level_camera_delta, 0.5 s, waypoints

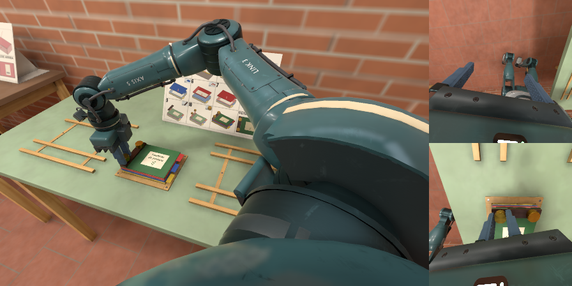R -270 409 379, 1 100 0, 7 0 100, 24. L -390 146 -149, 0 100 0, 59 0 81, 110. Base. Head -54 43. Camera 467, 0 68 73, 100 0 0

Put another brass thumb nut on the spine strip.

R502501499500500500490 L500500500 B500500500
